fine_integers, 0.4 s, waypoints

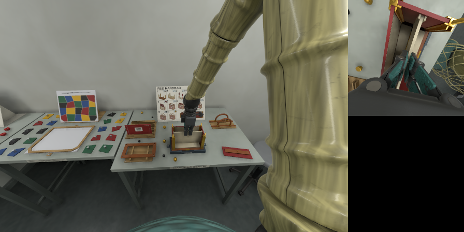R 622 -246 129, 1 1 -100, -98 21 -1, 4. Base. Camera 135 -23 649, 78 -21 -59, -26 -97 0
62193,-24588,12947,-19641,24333,-72,448,0,0,0

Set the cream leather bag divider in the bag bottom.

62202,-24582,12808,-19548,24420,-96,2244,16,4,2
